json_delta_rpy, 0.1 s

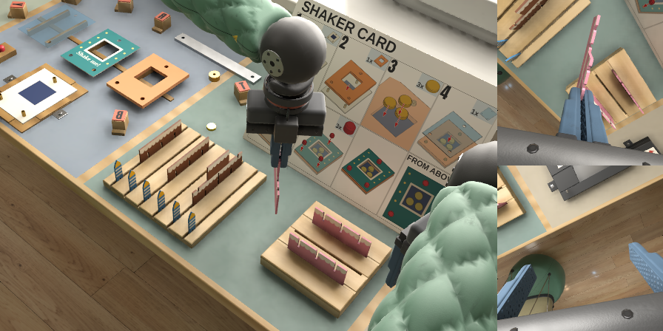R 634 -577 283, 0 0 -100, 0 -100 0, 110. L 711 -225 184, 0 1 -100, 79 -62 0, 3. Camera 223 -719 903, 45 52 -73, 79 -61 5

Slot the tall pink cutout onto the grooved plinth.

{"left": {"position": {"x": 3.5, "y": -9.1, "z": 0.4}, "rotation": {"roll": 0.1, "pitch": -0.2, "yaw": 3.9}, "grip": 0.00}}
